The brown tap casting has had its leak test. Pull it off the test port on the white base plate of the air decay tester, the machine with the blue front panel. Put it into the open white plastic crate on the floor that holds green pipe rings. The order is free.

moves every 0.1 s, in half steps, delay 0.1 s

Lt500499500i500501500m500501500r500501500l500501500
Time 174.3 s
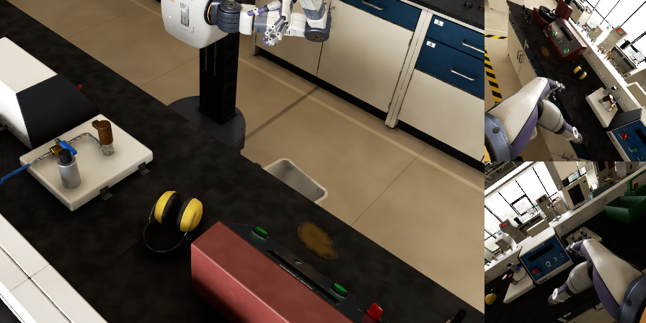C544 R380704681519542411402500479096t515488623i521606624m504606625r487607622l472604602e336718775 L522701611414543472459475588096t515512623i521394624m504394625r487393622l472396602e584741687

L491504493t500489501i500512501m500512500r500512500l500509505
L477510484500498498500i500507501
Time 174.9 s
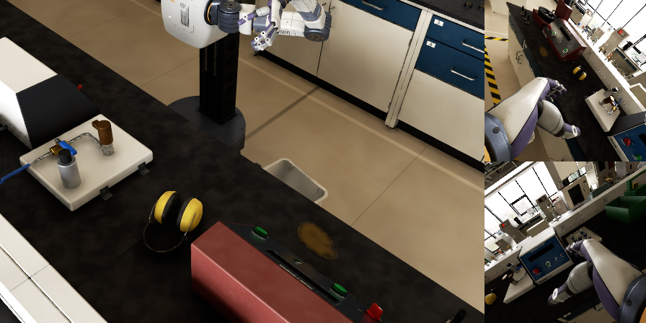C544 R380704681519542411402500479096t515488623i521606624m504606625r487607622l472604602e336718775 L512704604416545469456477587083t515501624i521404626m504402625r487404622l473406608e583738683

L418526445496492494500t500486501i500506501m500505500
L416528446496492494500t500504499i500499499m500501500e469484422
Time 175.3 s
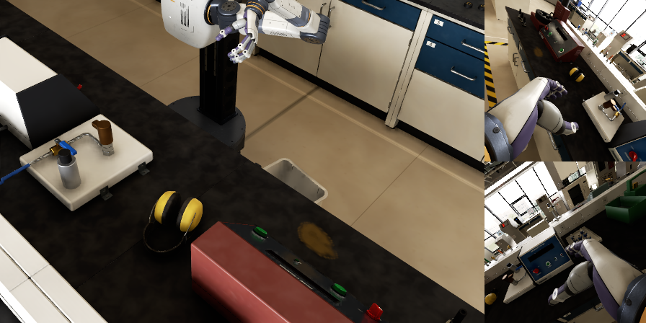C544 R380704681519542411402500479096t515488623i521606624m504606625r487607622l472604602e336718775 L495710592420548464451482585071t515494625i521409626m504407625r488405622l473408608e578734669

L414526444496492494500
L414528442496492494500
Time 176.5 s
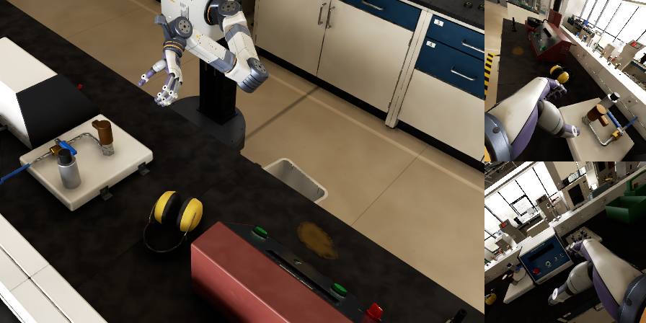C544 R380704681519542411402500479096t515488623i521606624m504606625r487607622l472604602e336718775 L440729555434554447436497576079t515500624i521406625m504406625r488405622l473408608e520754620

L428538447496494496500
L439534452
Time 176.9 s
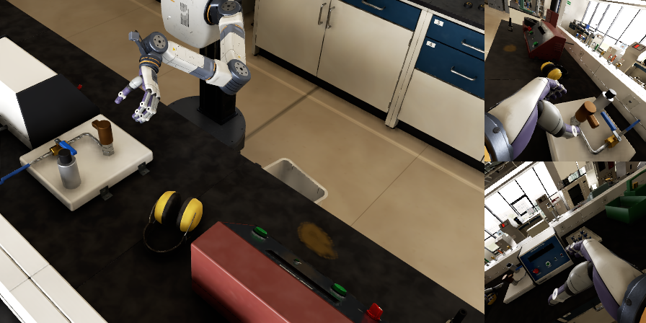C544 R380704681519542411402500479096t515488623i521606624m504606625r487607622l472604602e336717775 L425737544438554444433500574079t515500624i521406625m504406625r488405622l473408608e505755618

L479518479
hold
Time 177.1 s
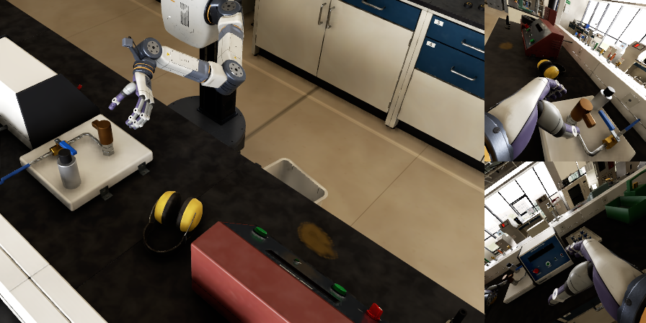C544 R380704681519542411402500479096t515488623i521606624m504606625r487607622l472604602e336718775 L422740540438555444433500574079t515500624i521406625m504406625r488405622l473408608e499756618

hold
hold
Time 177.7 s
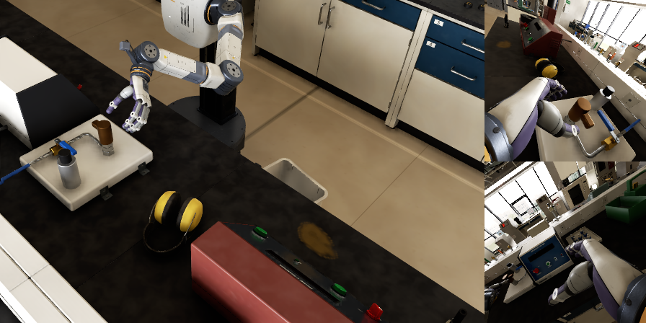C544 R380704681519542411402500479096t515488623i521606624m504606625r487607622l472604602e336718775 L420742538438554444433500574072t515497624i521410625m504409625r488408622l473415610e498757618

L470530470t500495500i500506500m500505500r500505500l499498499
L474524474t500495500i500505500m500505500r500505500l499497498e474496502
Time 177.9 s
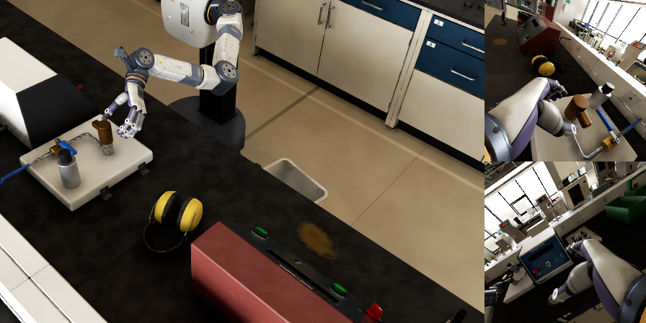C544 R380704681519542411402500479096t515488623i521606624m504606625r487607622l472604602e336718775 L416745535438555444433500574066t515494624i521413625m504412625r488411622l473418611e494757618

L478522477t500495500i500505500m500505500r500505500l499492498
L483516483t501495500i500505500m500505500r500505500
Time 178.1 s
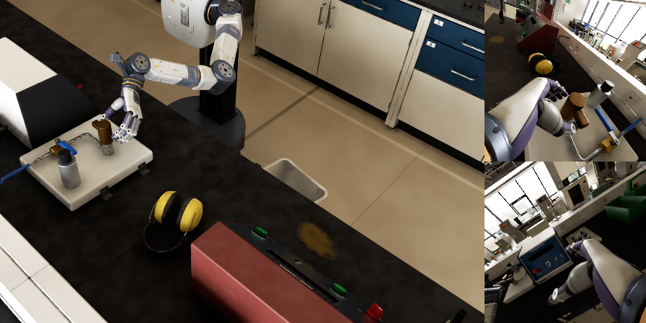C544 R380704681519542411402500479096t515488623i521606624m504606625r487607622l472604602e336718775 L414748532438555444433500574061t513492624i521417625m504415625r488414622l473418611e491757618

L485514485t503495500i500505500m500505500r500505500
L491506493t502495500i500505500m500505500r500505500l500497499
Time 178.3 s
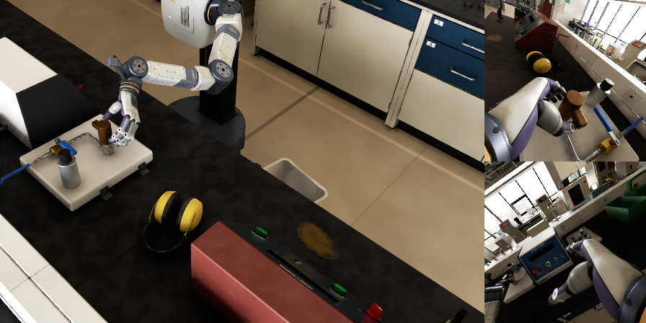C544 R380704681519542411402500479096t515488623i521606624m504606625r487607622l472604602e336718775 L412750530438555444433500574054t513488624i521421625m504419625r488418622l472411609e489757619

Lt502495500i500505500m500505500r500505500
Li500505500m500505500r500505500
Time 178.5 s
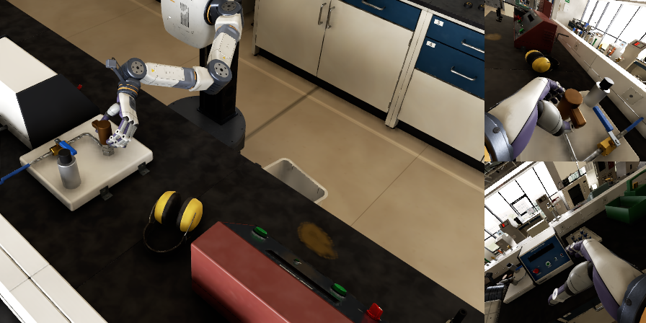C544 R380704681519542411402500479096t515488623i521606624m504606625r487607622l472604602e336718775 L411751530438555444433500574050t513487624i521423625m504421625r488420622l472410609e488757619

Lt502496501i500505500m500505500r500505500
Li500505500m500505500r500505500
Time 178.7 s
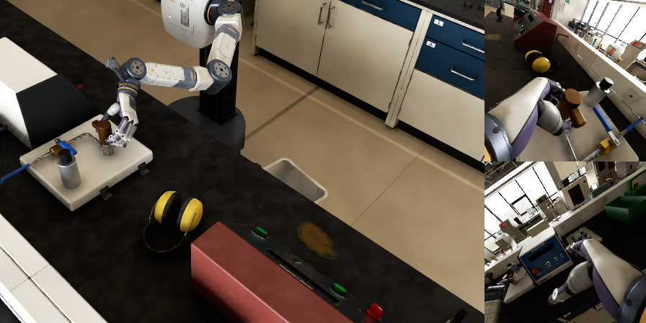C544 R380704681519542411402500479096t515488623i521606624m504606625r487607622l472604602e336718775 L411751530438554444433500574046t513486624i521426625m504424625r488423622l472410609e488757619

Lt503496500i500499500m500505500r500505500
Lt503495500i500499500m500500499r500505500
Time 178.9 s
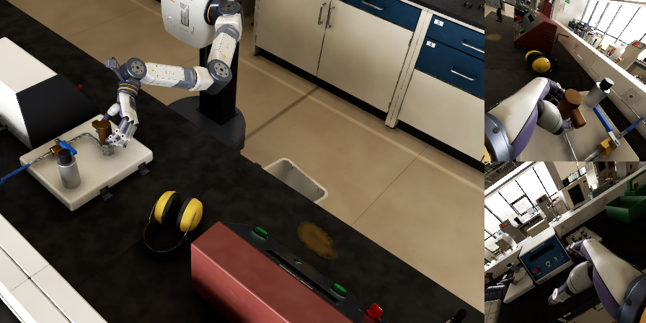C544 R380704681519542411402500479096t515488623i521606624m504606625r487607622l472604602e336718775 L411750530438554444433500574043t512485625i521427626m504426626r488427622l472410609e488757619

Lt503500500m500499500r500505500
Lt504479496i500513498m500507498r500504500l500501500
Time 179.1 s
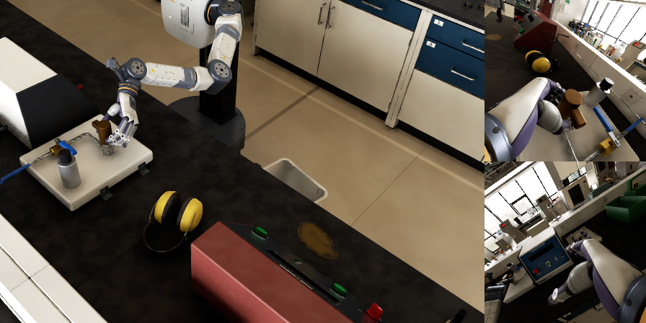C544 R380704681519542411402500479096t515488623i521606624m504606625r487607622l472604602e336718775 L411750530438554444433500574043t513484624i521426625m504426625r488429622l472410609e488757619

Lt506458485i499524493m500514496r500506498l500502501
Lt509445472i499532488m500518494r500509497l500502501
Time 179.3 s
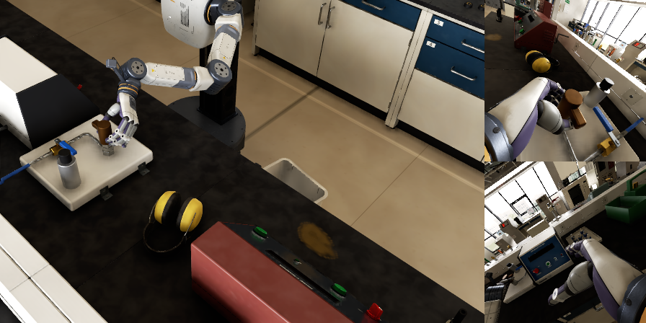C544 R380704681519542411402500479096t515488623i521606624m504606625r487607622l472604602e336718775 L412751530438554444433500574035t513478624i521429625m504427625r488431622l473412609e488757619

Lt509450474
Lt510449473i499533487m501520493
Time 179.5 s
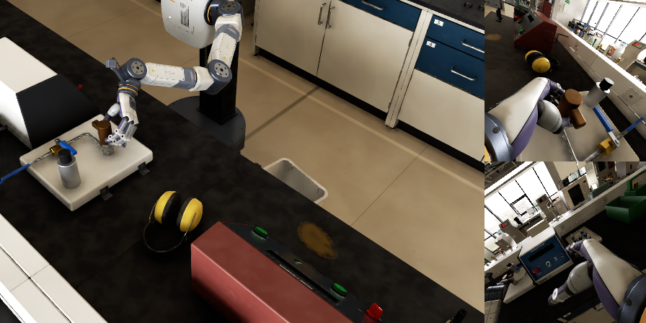C544 R380704681519542411402500479096t515488623i521606624m504606625r487607622l472604602e336718775 L411751530438554444433500574032t512476623i521429625m504428625r487432621l472412610e488757619

Lm501521493r501508498
Lt510450472i498534486
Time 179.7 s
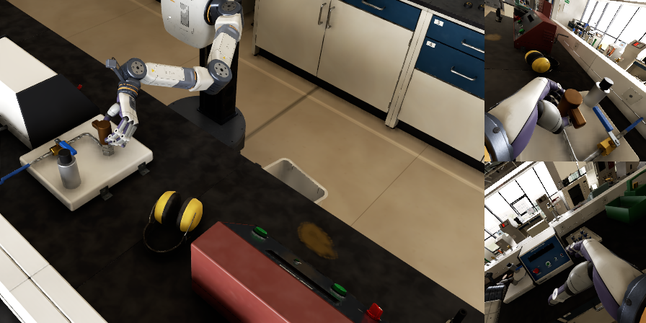C544 R380704681519542411402500479096t515488623i521606624m504606625r487607622l472604602e336718775 L411751530438555444433500575032t513476623i523430625m504428625r487432621l472413610e488757619

hold
L500490500
L500484500
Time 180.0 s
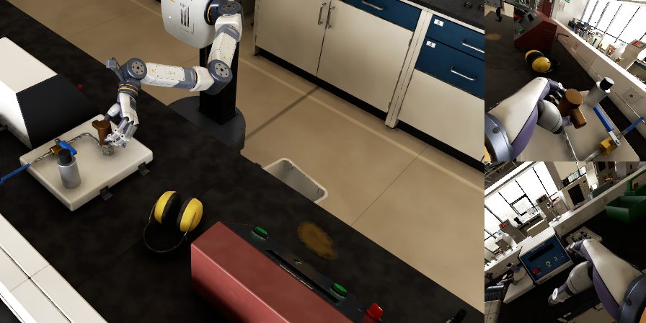C544 R380704681519542411402500479096t515488623i521606624m504606625r487607622l472604602e336718775 L411751530437555444433500575032t513476623i525431625m505428625r487433621l472414610e488757619

L500478500
L500470500
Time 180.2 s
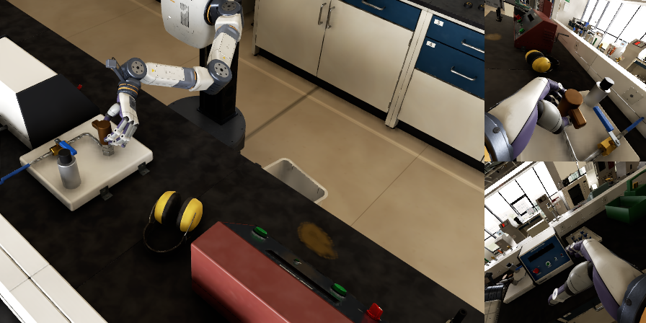C544 R380704680519542411402500479096t515488623i521606624m504606625r487607622l472604602e336718775 L411751530438555445433499574032t512476623i525431625m504428625r487433621l472414610e488757619

L500460500
L500450502t511448471i495530487m501519493
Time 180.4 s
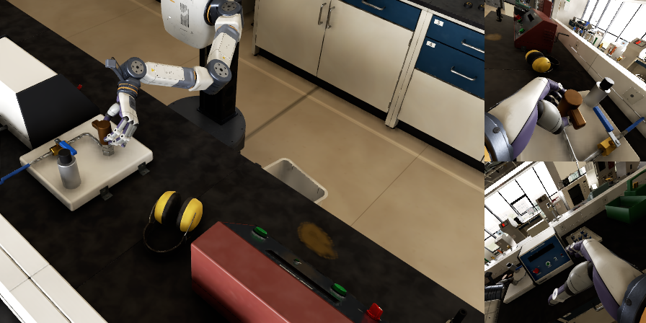C544 R380704680519542411402500479096t515488623i521606624m504606625r487607622l472604602e336718775 L411750530438556445433499574031t511476623i524432625m504428625r486433621l472414610e488756619

L500462504t508451474i495529488
L500474500t505456480i493525491m500516495r501504499
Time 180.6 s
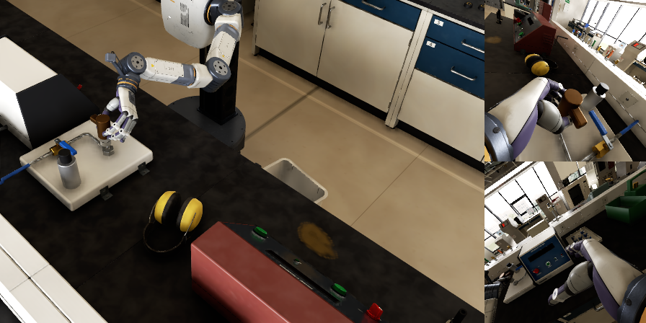C544 R380704681519542411402500479096t515488623i521606624m504606625r487607622l472604602e336718775 L411744530437554444433500574031t514476624i527432625m505429625r487434621l472414610e487754619

L500484498t506455478i491525490m499517494
Lt507451473i495530487m500518493r501505499
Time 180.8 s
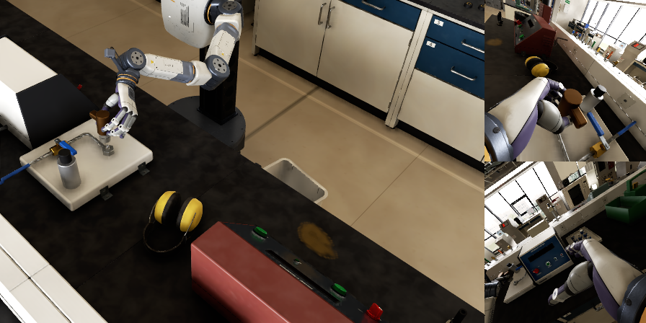C544 R380704681519542411402500479096t515488623i521606624m504606625r487607622l472604602e336718775 L411741530438555444433500574031t514476623i525431625m505429625r487435621l472414610e486752619

Lt507449471i497532486m501519493
hold
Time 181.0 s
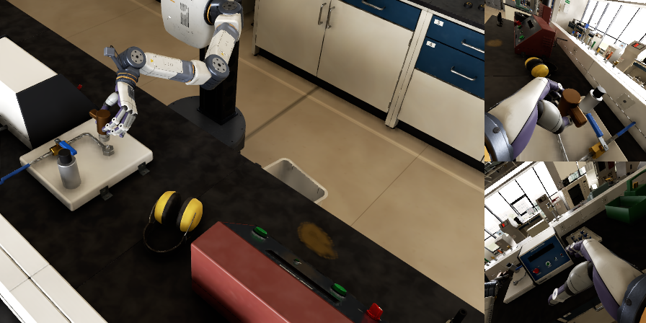C544 R380704681519542411402500479096t515488623i521606624m504606625r487607622l472604602e336718775 L411740530438555444433500574031t514476623i523431626m503429625r487435621l472414610e485752619

L500500502498500498500t505452475i500531488m502518494
R502500502 L511494511494504494500t503458480i500527490m502516494
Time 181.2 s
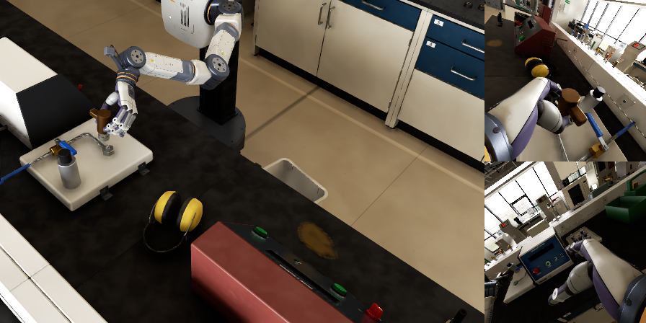C544 R380704681519542411402500479096t515488623i521606624m504606625r487607622l472604602e336718775 L411740530438554444433500574031t515476623i520430625m503429625r486435621l472414610e485752619

R507498508 L526488522487508491500t501464486i500523493m502513496r502502500l500498499
R513498513502500500500 L540484533481512487500t499472491i500519495m501511497r501501500e576514495
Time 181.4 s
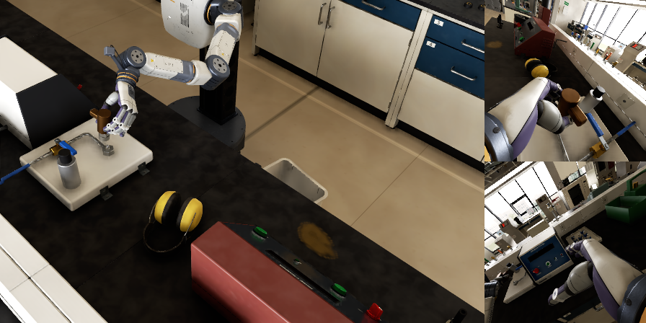C544 R380704681519542411402500479096t515488623i521606624m504606625r487607622l472604602e336718775 L412740531438554443434503575031t515476623i520430625m503429625r486435621l472414610e487753618

R515498515504502500500 L547484541477516484500t497477493i499515496m501510497r501501500l500497499
R519498519506502500500 L553486546477520482500t497479494i499514496m500509497r501501500
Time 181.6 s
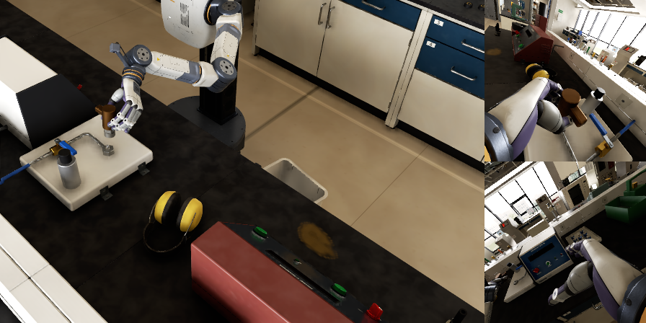C544 R381704682519542411402500479096t515488623i521606624m504606625r487607622l472604602e336717775 L416738534438553442437511577032t514476624i522430626m504429626r487435621l472415610e495754618

R522498523 L555490548477522480500t497481495i499512497m500508498r501500500
R524498524506500500500 L560492552477524480500t498482495i499511497m500507498
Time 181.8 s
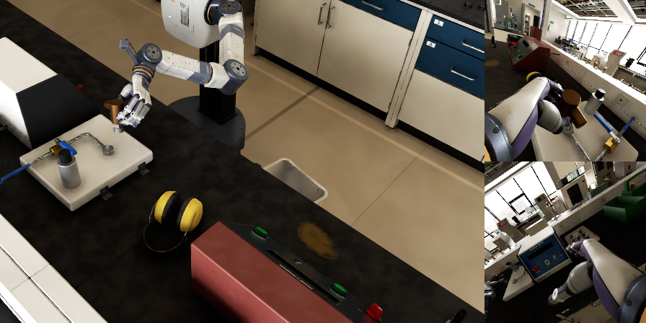C544 R383704684519544412402501479096t515488623i521606624m504606625r487607622l472604602e336715774 L422737539438552442444522580033t512478624i522431626m504429625r487434621l472414610e505756618

R526498526506502500500 L560494554477524480500t499482496i500509498m501506499l500497499e616496524
R528496526506502500500 L564498554479526479500t500483496i500508498r500501500e618482532
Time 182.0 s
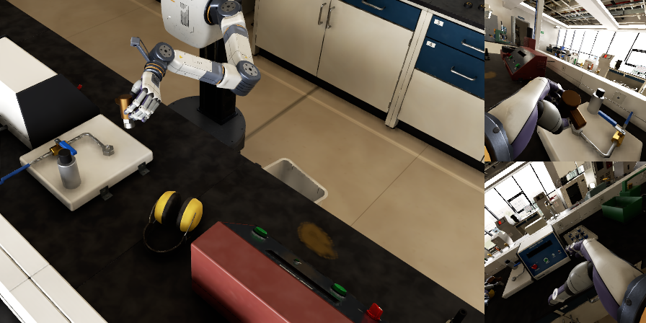C544 R385704686519545413402501480096t515488623i521606624m504606625r487607622l472604602e337713774 L428736544437552442453533582033t511479624i522432625m503430625r488433621l473413610e516757619

R526498526506502500500 L564502554481528479500m501505499
R524498524506502500500e513470511 L564506554483528481500t500484496i499507498
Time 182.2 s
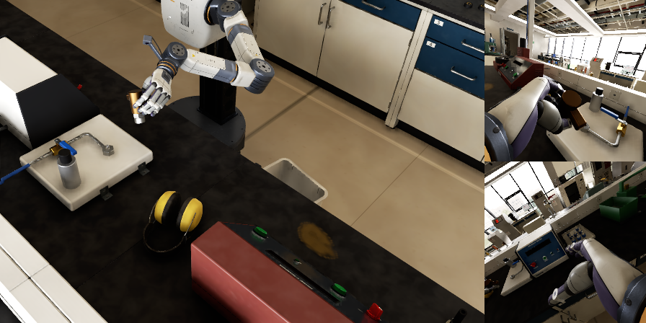C544 R388703689518547414402502480096t515488623i521606624m504606625r487607622l472604602e338711774 L435736550436552444463544582033t511479624i522432625m504430626r488433621l473413610e529755623

R522498523506500500500e515466521 L564510556485528481500
R519498521506500500500e513472517 L566512556485530481500
